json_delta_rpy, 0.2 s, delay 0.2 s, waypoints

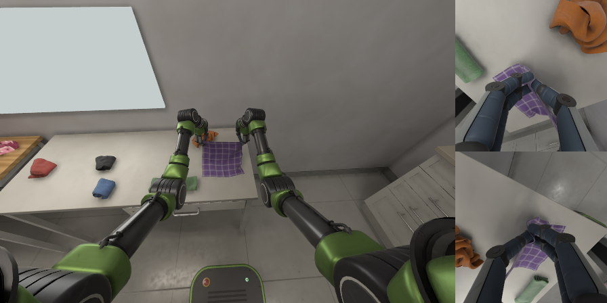R 758 -119 942, 0 0 -100, -86 -52 0, 0, tips 0 -4 146, 12 4 147, -12 5 148. L 763 106 944, 0 0 -100, 84 -55 0, 0, tips 0 4 146, 12 -5 146, -12 -4 148. Base. Head -3 49. Camera 114 -4 1600, 66 -3 -75, -5 -100 0

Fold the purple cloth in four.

{"right": {"position": {"x": 26.1, "y": 0.7, "z": -24.0}, "rotation": {"roll": 0.0, "pitch": -0.5, "yaw": -0.9}, "thumb": {"thumb_x": 0.0, "thumb_y": 13.7, "thumb_z": -7.2}, "index": {"index_x": 0.0, "index_y": -10.7, "index_z": -4.9}, "middle": {"middle_x": 0.0, "middle_y": -12.1, "middle_z": -5.8}}, "left": {"position": {"x": 26.0, "y": -1.3, "z": -24.0}, "rotation": {"roll": 0.0, "pitch": -0.3, "yaw": 1.1}, "thumb": {"thumb_x": 0.0, "thumb_y": -15.2, "thumb_z": -8.3}, "index": {"index_x": 0.0, "index_y": 9.4, "index_z": -4.9}, "middle": {"middle_x": 0.0, "middle_y": 13.5, "middle_z": -6.5}}, "base": {"forward": 0.0, "left": -0.3, "turn_left": 0.0}, "head": {"pan": -0.1, "tilt": 0.1}}
